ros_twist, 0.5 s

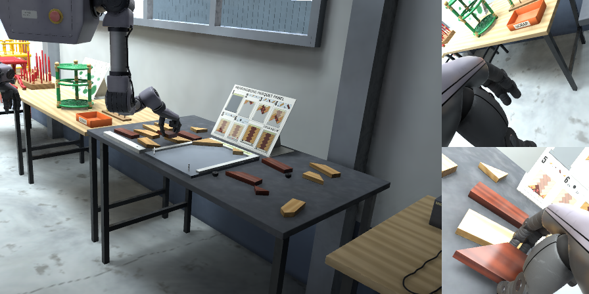R 402 -366 61, 5 -5 -100, 67 -74 7, 44, tips 15 18 124, 23 77 126, 5 77 125, -12 41 57, -27 38 53. L 290 328 145, 0 0 -100, -100 0 0, 60, tips 15 -9 124, 24 -84 125, 5 -84 125, -14 -85 122, -36 -85 110. Base. Camera -1481 -641 613, 95 1 -30, 4 -100 7

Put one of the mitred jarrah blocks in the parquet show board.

right_twist: {linear: {x: -0.076, y: -0.249, z: 0.039}, angular: {x: 0.01, y: 0.00, z: -0.69}}
right_gripper: {position: 0.030}
right_thumb: {thumb_x: 0.000, thumb_y: 0.000, thumb_z: 0.000}
right_index: {index_x: 0.000, index_y: 0.000, index_z: 0.000}
right_middle: {middle_x: 0.000, middle_y: 0.000, middle_z: 0.000}
right_ring: {ring_x: 0.000, ring_y: 0.003, ring_z: -0.003}
right_little: {little_x: 0.000, little_y: 0.002, little_z: -0.003}
left_twist: {linear: {x: 0.000, y: 0.000, z: 0.000}, angular: {x: 0.00, y: 0.00, z: 0.00}}
left_gripper: {position: 0.060}
left_thumb: {thumb_x: 0.000, thumb_y: 0.000, thumb_z: 0.000}
left_index: {index_x: 0.000, index_y: 0.000, index_z: 0.000}
left_middle: {middle_x: 0.000, middle_y: 0.000, middle_z: 0.000}
left_ring: {ring_x: 0.000, ring_y: 0.000, ring_z: 0.000}
left_little: {little_x: 0.000, little_y: 0.000, little_z: 0.000}
cmd_vel: {linear: {x: 0.000, y: 0.000}, angular: {z: 0.000}}
